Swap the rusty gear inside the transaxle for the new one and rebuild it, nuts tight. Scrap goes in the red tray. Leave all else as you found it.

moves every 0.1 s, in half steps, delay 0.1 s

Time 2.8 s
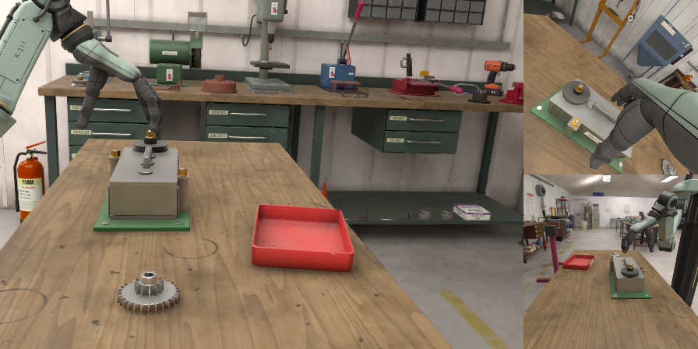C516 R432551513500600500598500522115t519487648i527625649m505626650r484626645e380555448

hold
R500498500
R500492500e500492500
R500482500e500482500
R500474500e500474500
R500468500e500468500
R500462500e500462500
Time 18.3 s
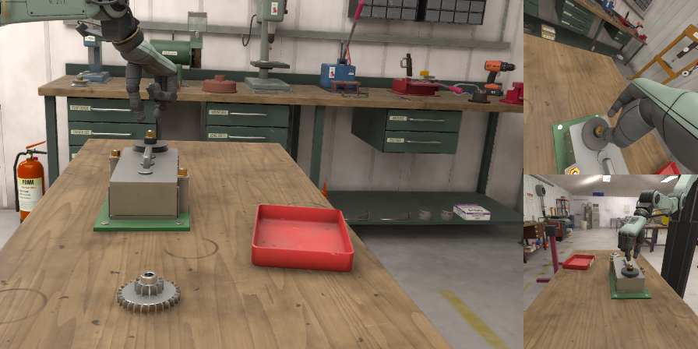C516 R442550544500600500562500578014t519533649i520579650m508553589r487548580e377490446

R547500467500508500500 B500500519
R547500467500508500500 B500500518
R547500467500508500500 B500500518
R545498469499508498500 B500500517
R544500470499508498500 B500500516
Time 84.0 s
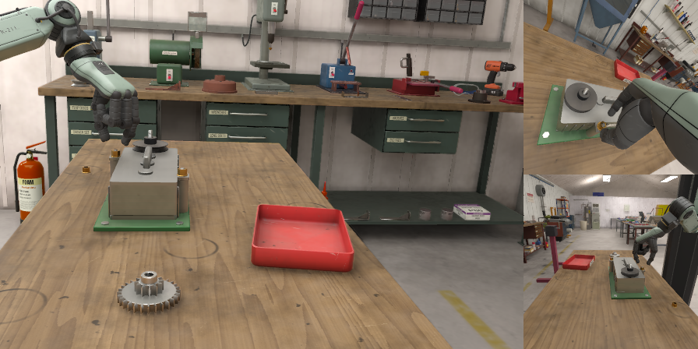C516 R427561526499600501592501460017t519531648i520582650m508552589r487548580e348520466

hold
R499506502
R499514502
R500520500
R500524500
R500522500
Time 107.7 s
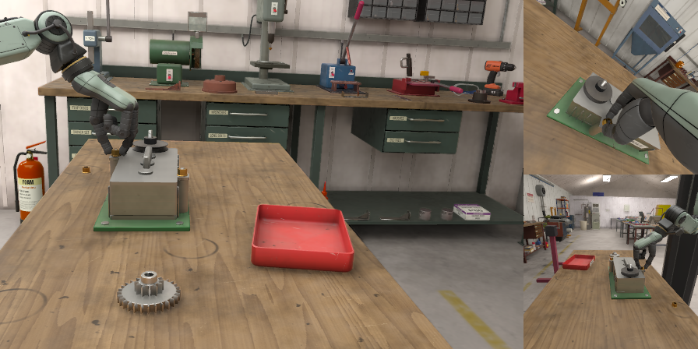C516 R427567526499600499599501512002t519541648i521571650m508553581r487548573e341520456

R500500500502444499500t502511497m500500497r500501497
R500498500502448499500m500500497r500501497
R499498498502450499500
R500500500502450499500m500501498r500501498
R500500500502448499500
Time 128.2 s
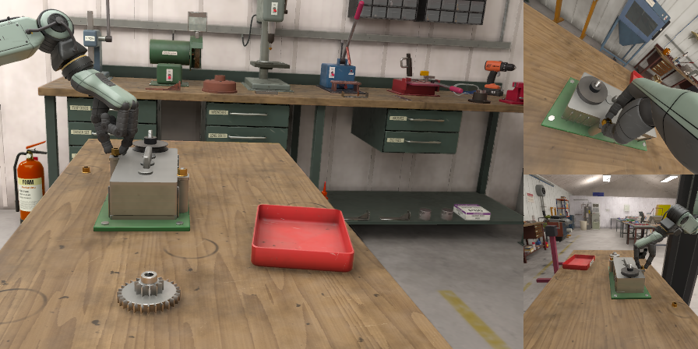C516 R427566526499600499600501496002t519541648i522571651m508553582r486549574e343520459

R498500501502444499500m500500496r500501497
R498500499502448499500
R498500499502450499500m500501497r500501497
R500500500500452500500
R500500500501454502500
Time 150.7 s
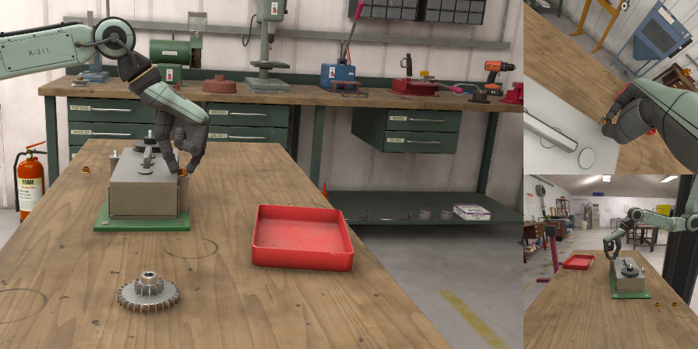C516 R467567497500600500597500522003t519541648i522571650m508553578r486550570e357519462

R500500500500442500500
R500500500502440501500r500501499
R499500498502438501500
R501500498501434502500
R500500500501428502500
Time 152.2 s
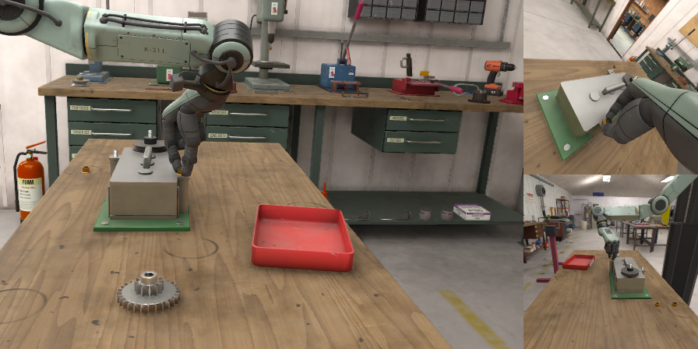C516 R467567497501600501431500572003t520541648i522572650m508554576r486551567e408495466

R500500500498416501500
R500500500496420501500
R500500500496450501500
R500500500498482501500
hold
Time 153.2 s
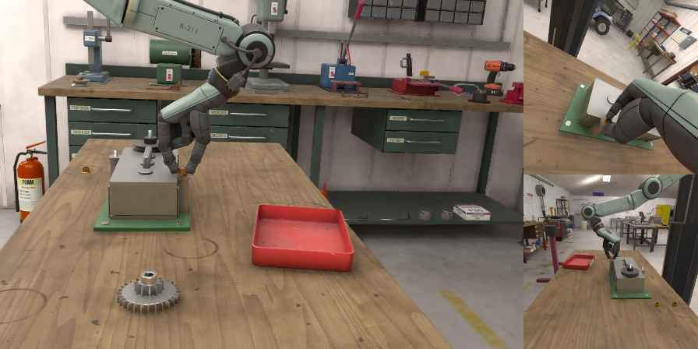C516 R467567496500600500401500514003t519541648i521572650m508554575r486551567e421478477

R500500500500548500500
R500502500500572500500t501499500i500501500
R499502498500582500500t500497500i499503500
R499500498500584500500t500495500i499505500
R498500499502584499500t500496500i499504499
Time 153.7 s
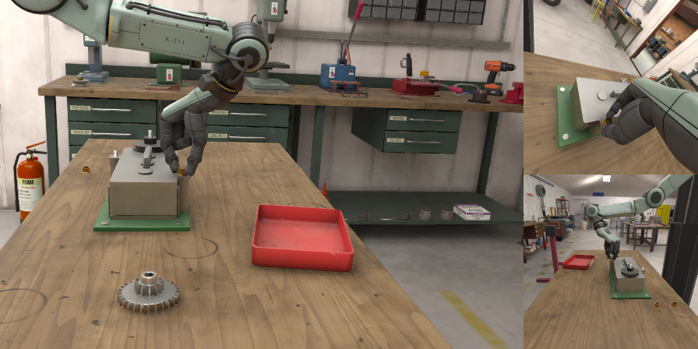C516 R468567497500600499420500560007t520539648i521575650m508554575r486551567e413490469

R498500501502584499500i500502500m500500502r500499501
R498500501502586499500m500499506r500498506
R498500501499588498500m500499505r500497508
R498500501499586498500t500499500m500499508r500498508
R498500499499586498500m500500505r500499506
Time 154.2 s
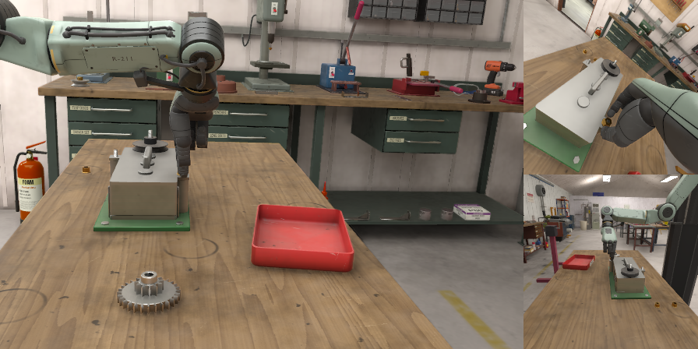C516 R468567497499600499489500599012t520535648i521579650m508553580r486549573e391507461

R499502498501582498500m500501505r500500504
R500502500501578498500m500500503
R500500500500576500500m500500503
R500500500499570498500
R500500500499566498500m500500502
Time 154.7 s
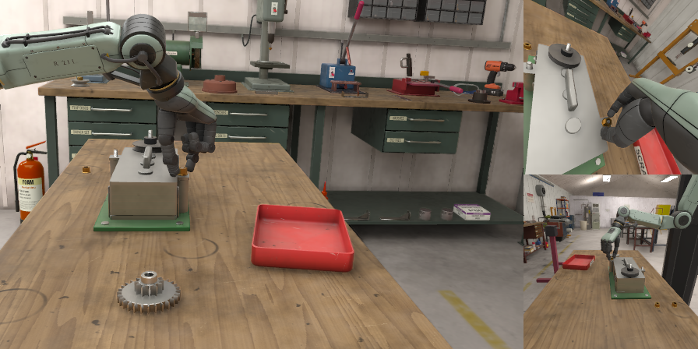C516 R467567496499600500561501580013t519534648i521579650m508552587r486548579e369516460

R499500502499562498500
R499500502498558499500
R500502500498558499500
R500500500499556498500
R500500500500554500500
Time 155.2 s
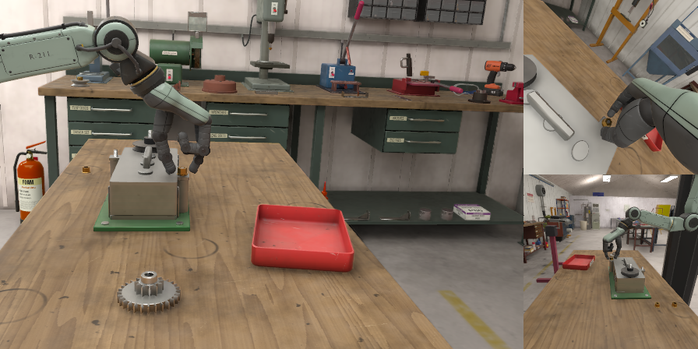C516 R467567496499600500595501533013t519534648i521579650m508552589r486548579e358519461

R500500500498556501500
R500500500498558501500
R501500502500560500500
R501500502500564500500
R500500500498568501500
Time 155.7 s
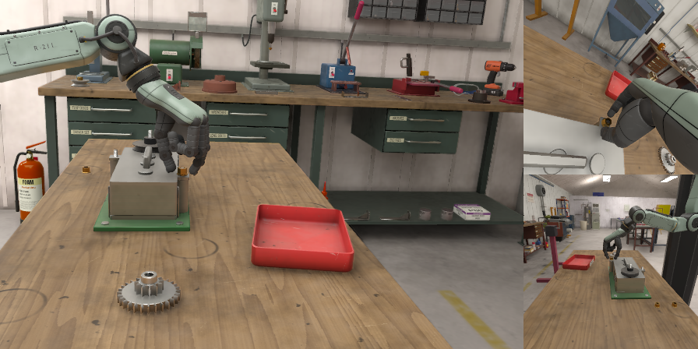C516 R467567496500600501598500479013t519534648i521579650m508552589r486548579e358518464

R500500500498570501500
R501500502498576501500
R501502502499580502500
R501500502501582502500
R500500500501576502500
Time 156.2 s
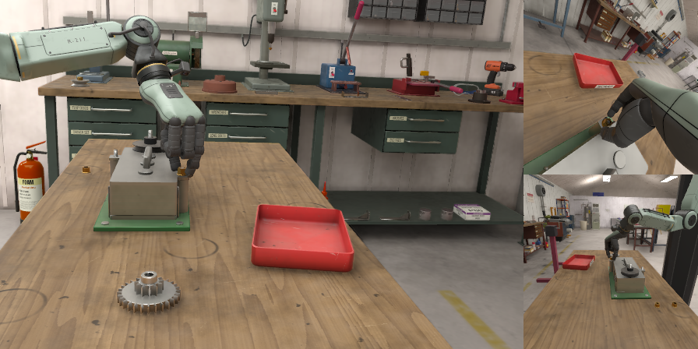C516 R467567496500600500561500421013t519534648i521579650m508552589r486548579e371514474

R500498500499548502500
R500498500499518502500
hold
hold
R498502501500498500500i500498500
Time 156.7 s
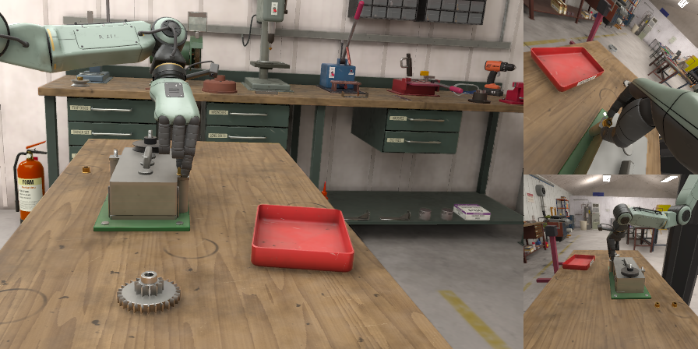C516 R468567497500600500528500404013t519534648i521579650m508552589r486548579e381509481

R500502500500496500500t500504501i500495500
R500500500501494502500t500507501i500494500
R500500500500492500500t500504500i500494500
R500500500500488500500t500505500i501495500
R500500500500480500500t500503499i500497499
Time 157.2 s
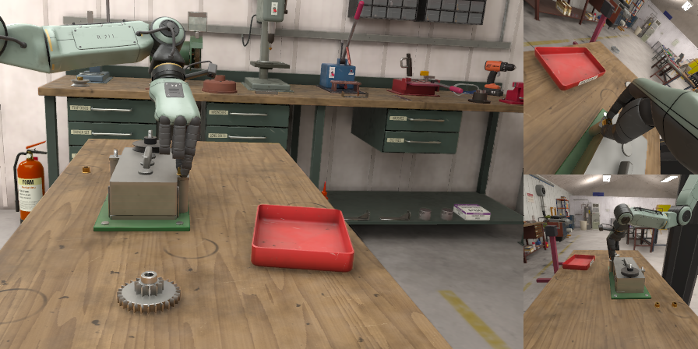C516 R467567497500600500532500405005t520539649i521573650m508552589r486548579e380510480

R500500500500456500500t500508497i501493497m500500498r500501498
R500500500500430500500t501513496i502488496m500500496r500500496
R498500499502422499500i502488496
R498498499501422498500m500500496r500500497
R499498498501424498500m500500496r500500497
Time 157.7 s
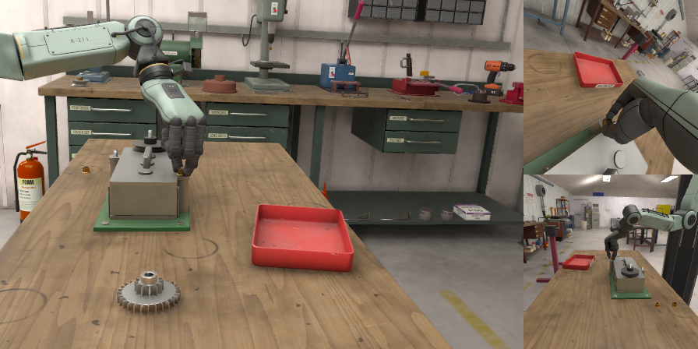C516 R467567497499600500572501431002t519541648i521571650m508553586r486548576e368515472

R500500500502428499500m500500496r500500497
R500500500502434499500m500500496r500501497
R499498498502438499500m500500496r500501497
R499500498502440499500
R500500500502444499500m500500497r500501497
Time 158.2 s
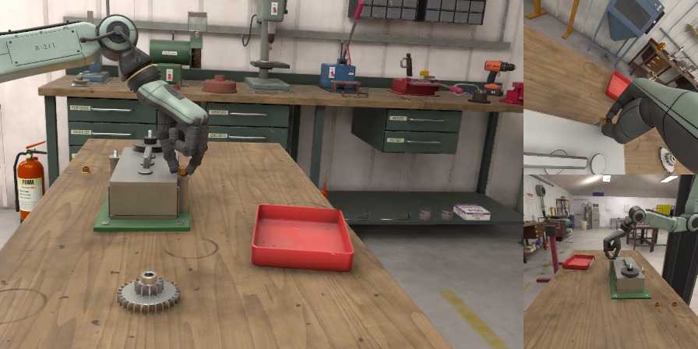C516 R467567497499600500600501490002t520541648i521571650m508553580r486549571e358519464

R499498498502444499500
R499500498502444499500m500501498r500501498
R500500500500444500500
R500500500500444500500
R499500498502440501500
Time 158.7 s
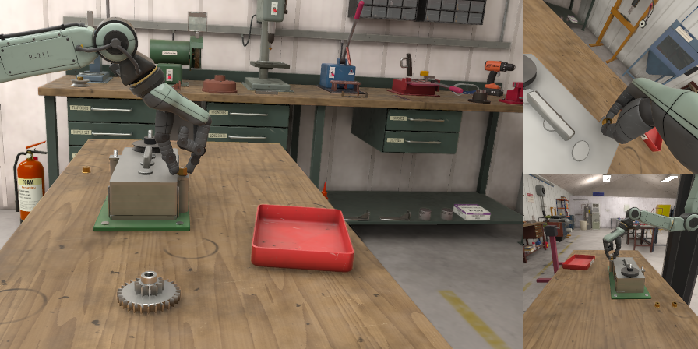C516 R467567497500600499590500543002t520541648i521571650m508554576r486551568e359519461

R499500498502436501500
R502500499501432502500
R500500500501430502500
R500500500501424502500
R502500499501420504500
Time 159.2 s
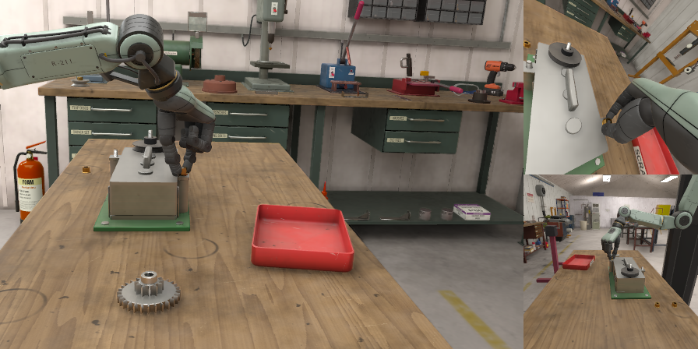C516 R467567497501600499549500587002t520541648i521571650m508554576r486551568e371516460

R502500499501416504500
R500500500501414502500
R500500500501414502500
R500500500499414502500
R500500500499414502500
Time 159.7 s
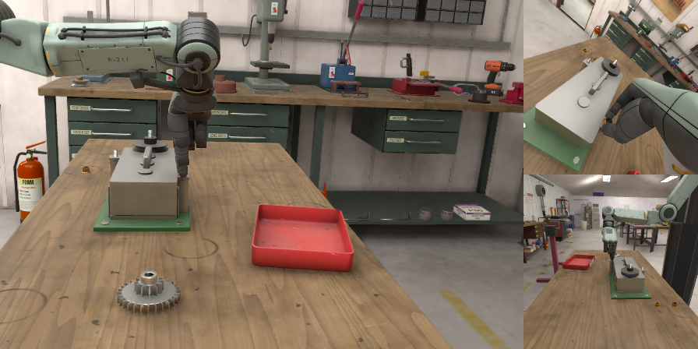C516 R467567497501600500473500596002t520541648i521571650m508554576r486551568e394505461

R500500500499414502500
R500498500499416502500
R500498500499416502500
R500500500499414502500
R500500500497420503500
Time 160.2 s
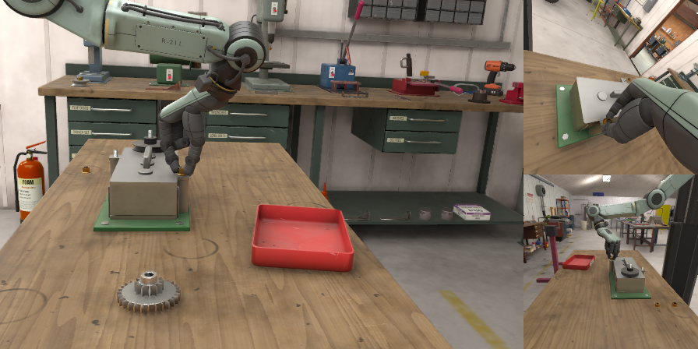C516 R467567496501600501412500548002t520541648i521571650m508554576r486551568e415488471

R500498500496450501500
hold
hold
hold
R500500500500504500500t501505498i501494498
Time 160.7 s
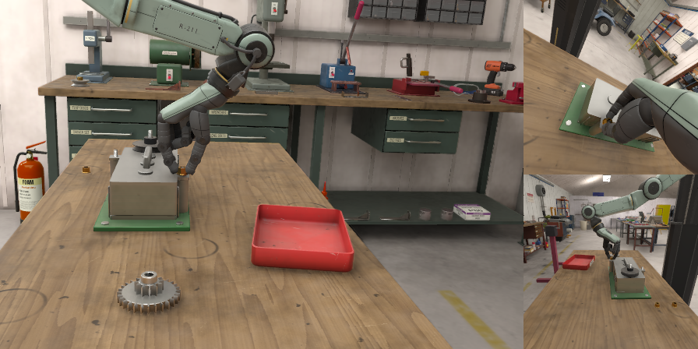C516 R467567496500600500401500511002t519542648i521572650m508554576r486551568e421478478

R500500500500508500500t501500500i500499500
R500500500500514500500t500499500i500501500
R500500500500524500500
R500500500500548500500t500499500i500501500
R500500500500572500500i500501500
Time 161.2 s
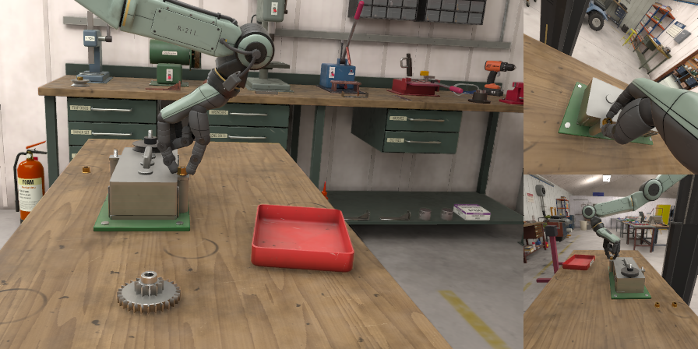C516 R468567496500600500403500522005t519540648i521573650m508554576r486551568e420480476

R498500499500582500500t500495500i499505500m500500501r500500501
R498500499502584499500t501495500i499505499m500501504r500498506
R498500501502584499500i499505499m500500506r500497507
R498502501500586500500t500498500i499501500m500499509r500498508
R498502501500586500500r500500506
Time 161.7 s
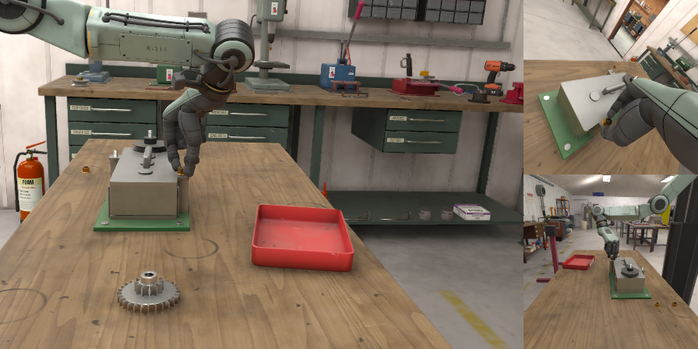C516 R468567496500600499443501582013t520535648i520579649m508554580r486549573e405498465

R499500498502586499500i500498500m499501504
R500500500502586499500i500499500m499500503
R498500501501586498500r500500501
R498502501499582498500
R498502501499578498500m500500502
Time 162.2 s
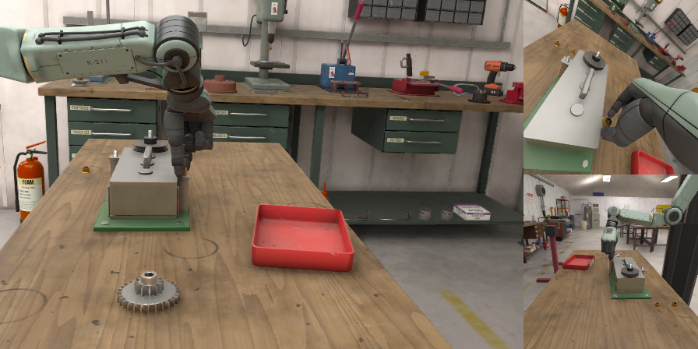C516 R468567496499600500521500598013t519534648i520579650m508553588r486549579e381512460

R500500500499574498500
R500500500499572498500
R500500500499566498500
R498502501499562498500
R498502501499560498500
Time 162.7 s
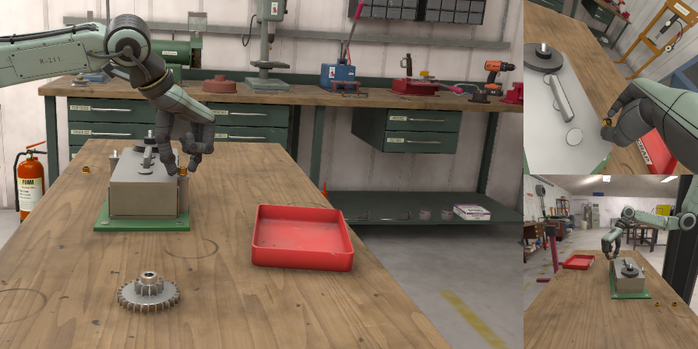C516 R467567496499600500578500562013t519534648i520579650m508553589r486548579e363518460

R500500500498556499500
R500500500498554501500
R500500500500556500500
R500500500499556498500
R501500502498558499500
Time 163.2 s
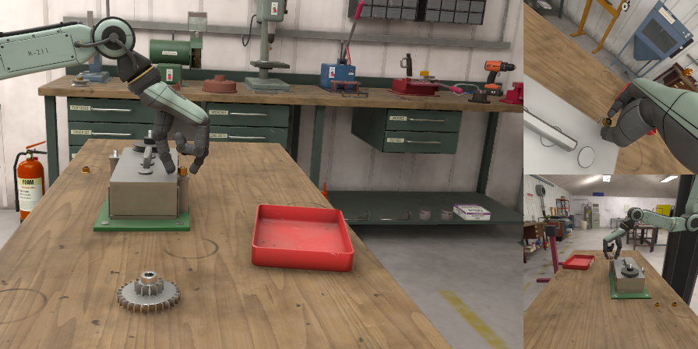C516 R467567496500600501600500507013t519534648i520579650m508553589r486548579e357519462

R501500502498560501500
R501500502500562500500
R500500500500568500500
R500502500499572502500
R501500502499576502500
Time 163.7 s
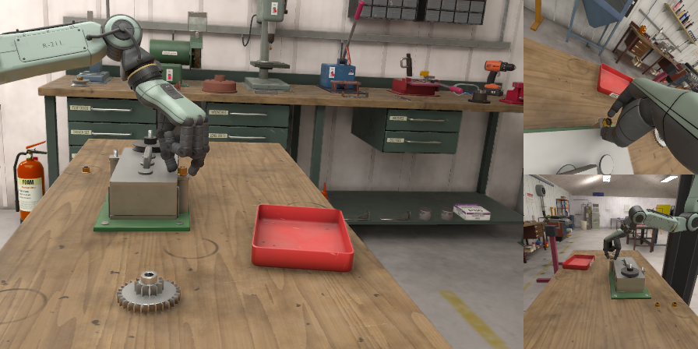C516 R467567496500600500589500455013t519534648i520579650m508553589r486548579e361518467

R501500502500580500500
R501500502500582500500
R500500500499576502500
R500498500499548502500
hold
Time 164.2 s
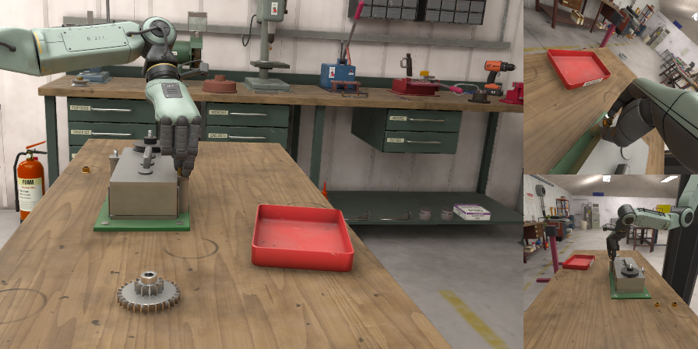C516 R467567496501600500536500407013t519534648i520579650m508553589r486548579e378511479

hold
R499498498501500502500
R500500500t500501500i500499500
R500502500501498502500t500504500i500495500
R500502500500496500500
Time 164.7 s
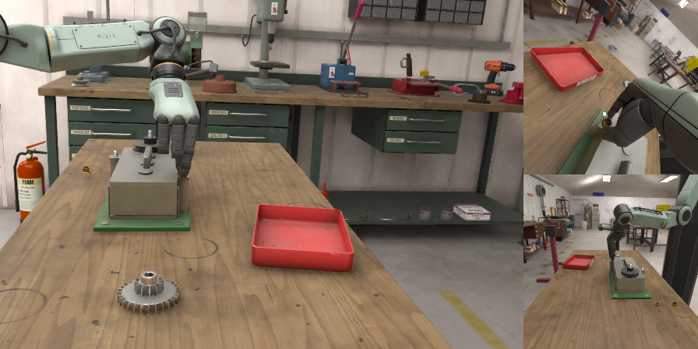C516 R467567496500600500529500404012t519535648i520579650m508553589r486548579e380509481

R500500500500494500500t500504500i501495500
R500498500500492500500t500503500i501495500
R500498500500490500500t500503500i501495500
R500500500500482500500t500499500i500499500
R500502500500456500500t500504498i500496498m500500499r500500499
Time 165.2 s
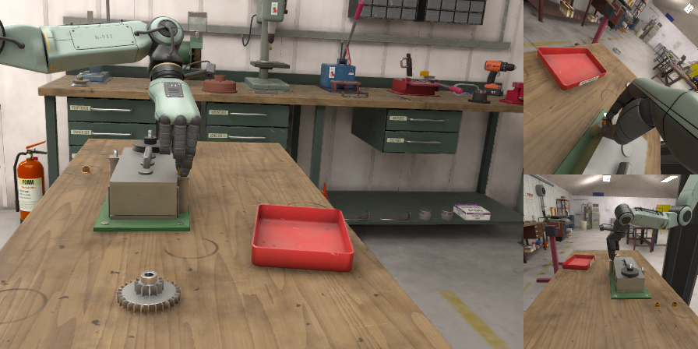C516 R467567496500600500535500406005t520539649i522572651m508553590r486548579e379510480

R500502500500430500500t501509497i501491496m500500496r500500497
R498500499502420499500t501512497i502488496r500500496
R498498499502420499500m500500496
R498498501501424498500m500500496r500500497
R498500501501430498500m500500496r500500497
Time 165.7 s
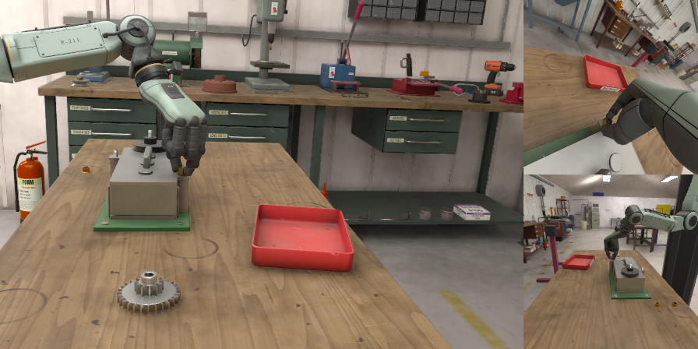C516 R467567496499600500582501442003t520540648i522571650m508553586r486548576e365517470

R498500499502434499500m500500496r500500497
R499498498502436499500m500500496r500501497
R499500498502440499500
R499500498502442499500m500500497r500501497
R499500498500444500500m500500497r500501497
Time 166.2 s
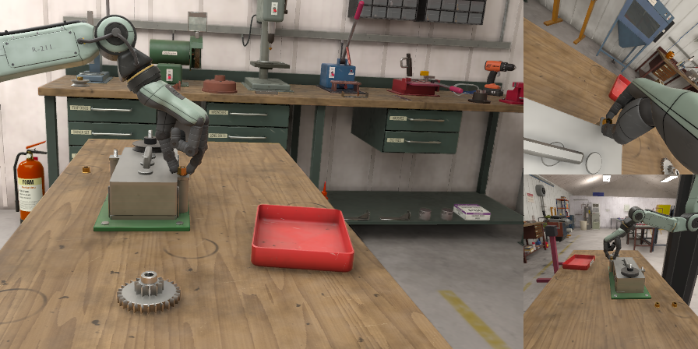C516 R467567497499600500600501501003t520541648i522571650m508553579r486549571e357519463

R499500498500446500500
R499500498502444499500
R499500498502442499500m500501499r500502499
R499500498502440501500
R499500498501436502500
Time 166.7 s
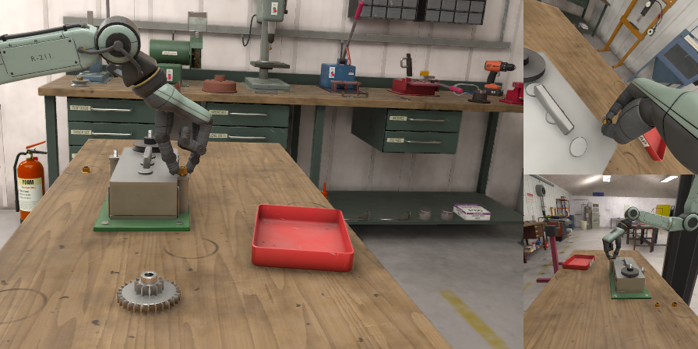C516 R467567497500600499585500552003t520541648i522571650m508554576r486551568e360518461

R499500498501432502500
R499500498501428502500
R499500498501424502500
R501500498501420502500
R501500498501416502500
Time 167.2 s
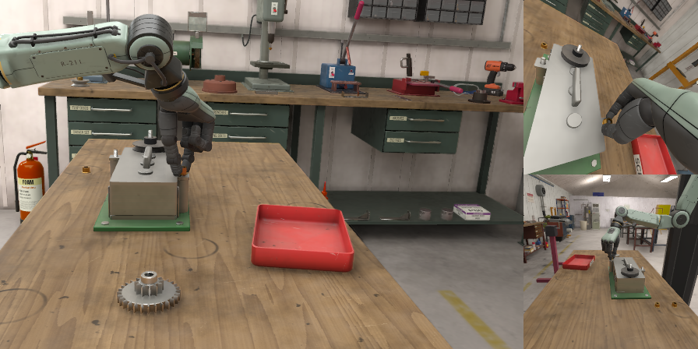C516 R467567497501600499529500596003t520541648i522571650m508554576r486552567e380513460

R501500498501414502500
R502500499501414504500
R502500499501414504500
R502500499499414502500
R500500500498414501500
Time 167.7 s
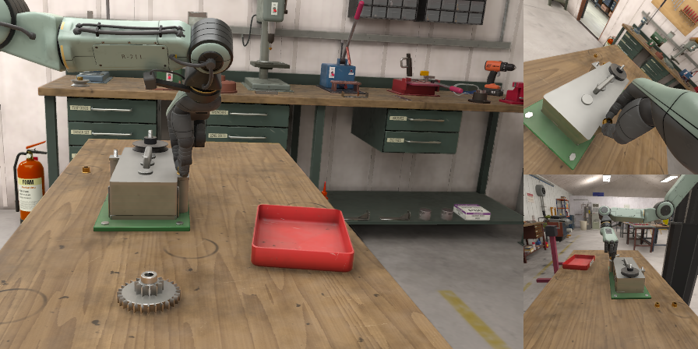C516 R467567497500600501458500591003t520541648i522571650m508554576r486552567e400502463

R502500499499416502500
R502500499499416502500
R500500500498414501500
R500498500498420501500
R500498500499450502500
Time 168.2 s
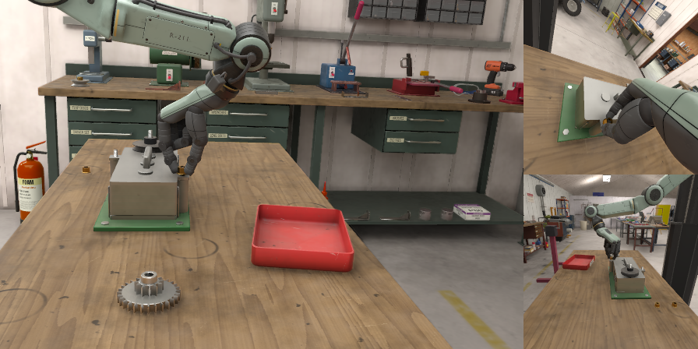C516 R467567496500600501405500533003t520541648i522571650m508554576r486552567e418483474

hold
hold
hold
R500500500500504500500t500507498i501491497
R500500500500508500500t500502499i500497499
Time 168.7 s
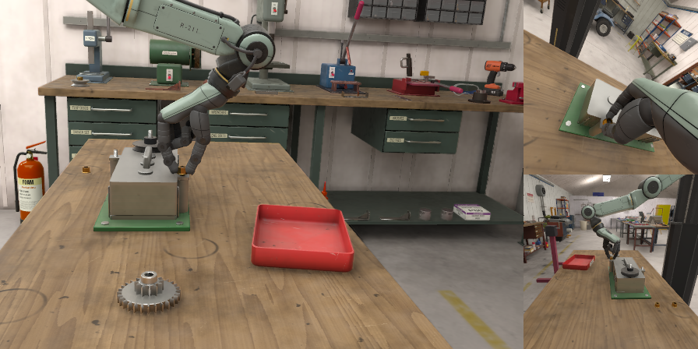C516 R467567496499600500401499511003t519541648i522571650m508554576r486552567e422477478

R500498500500514500500t500499500i500501500
R500500500500524500500
R500500500499548498500t501499500i500501500
R500500500499572498500i500501500
R498500499500582500500t501497500i500502500
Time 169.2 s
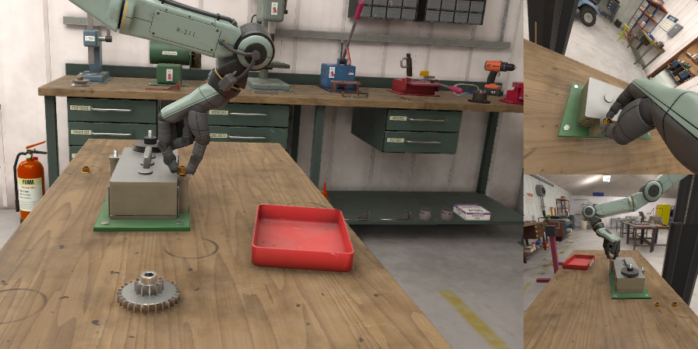C516 R468567497500600500406500533006t519540648i521574650m508554576r486552567e418483474

R499500498502584499500t500496500i499504500
R500500500502584499500
R498502501502584499500
R498502501500586500500m500498504r500498505
R498500499500588500500t500499500m500499504r500497508
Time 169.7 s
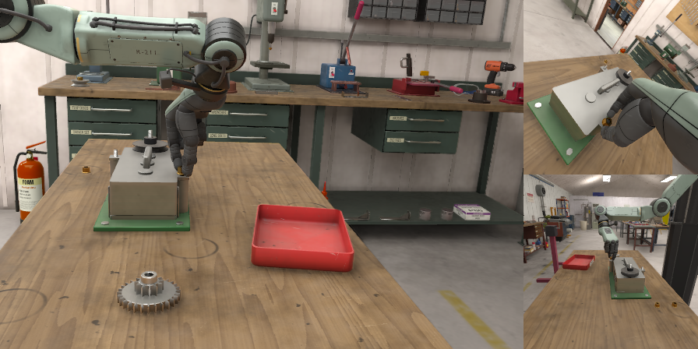C516 R468567497500600500457500590012t519535648i521578650m508554576r486552567e400501463

R498500501502586499500m500499509r500497508
R500502500501584498500m500500505r500499506
R500502500499582498500r500499504
R498500501499580498500m500500503r500500503
R500500500499574498500
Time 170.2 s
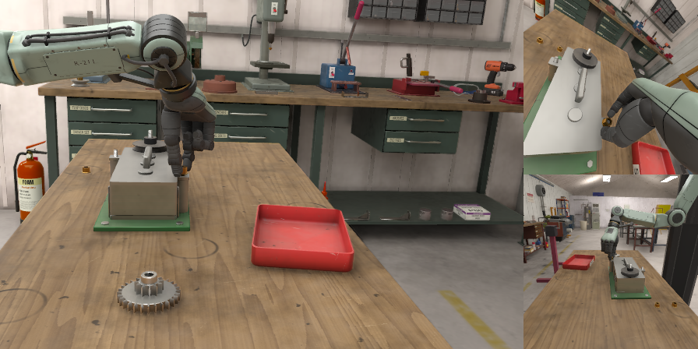C516 R467567496499600500536500593012t519534648i520578650m508553584r486549578e377514460

R500502500499570498500
R500502500499566498500m500500503
R498502501499562498500
R500500500498558499500m500500503
R500500500498556499500
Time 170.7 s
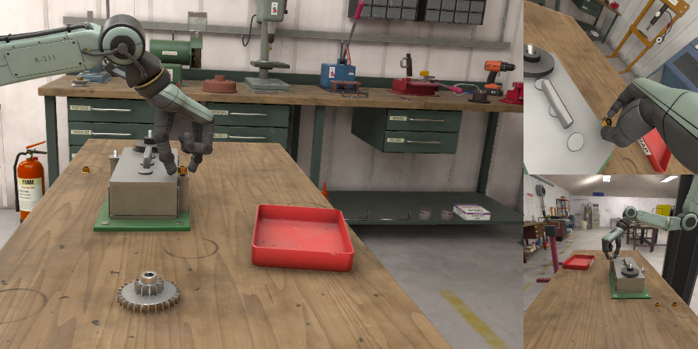C516 R467567496499600501585500552012t519534648i520578650m508552588r486549579e360518461

R500500500499556498500
R500500500500556500500
R500502500498556501500
R501502502498558501500
R501500502500560500500
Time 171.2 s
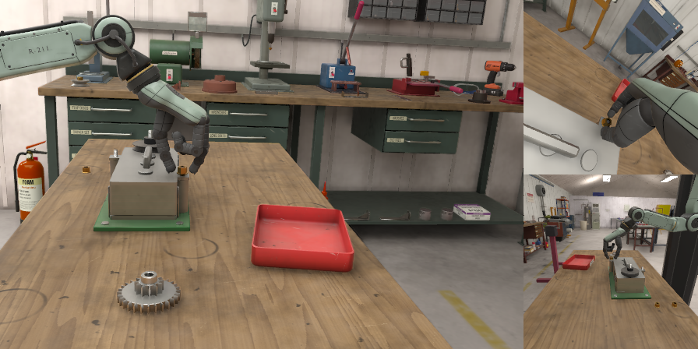C516 R467567496500600500600500501012t519534648i520578650m508552590r486549579e357519463

R500500500500564500500
R500500500498568501500
R501500502498570501500
R501500502498574501500
R500500500499580502500
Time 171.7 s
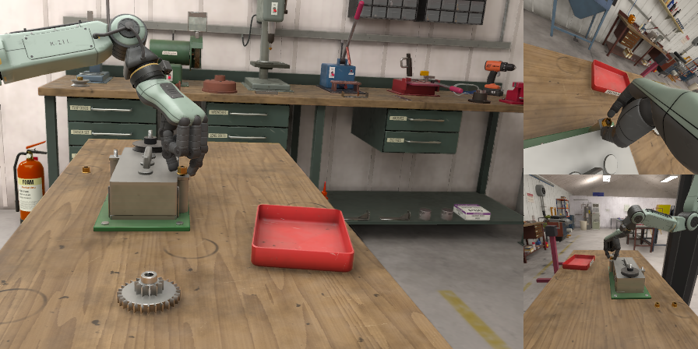C516 R467567496500600500582500443012t519534648i520578650m508552590r486549579e364517469

R500500500501582502500
R501500502501578502500
R500500500499550502500
R500498500
hold
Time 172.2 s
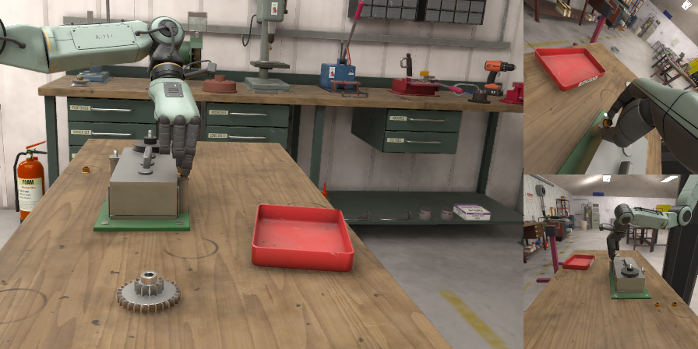C516 R468567496501600500529500404012t519534648i520578650m508552590r486549579e380510480

hold
R498500501500498500500i500498500
R500502500500496500500t500504501i501495500
R500502500501494502500t500507501i501495500
R500500500500492500500t500504500i501495500
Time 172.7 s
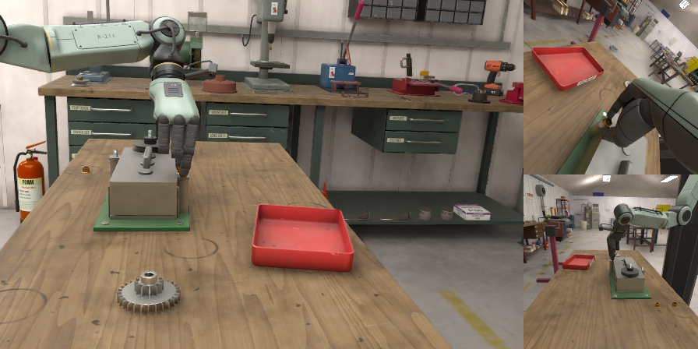C516 R467567496500600500530500405010t519535648i521576650m508552590r486549579e380510480

R500498500500490500500t500505500i500495500
R500500500500482500500t500503499i500497499m500500499
R500500500500456500500t501508498i501494498m500500497r500500498
R498500501502430499500t501512496i502489496m500499496r500500496
R498500499502420499500t501512496m500500496
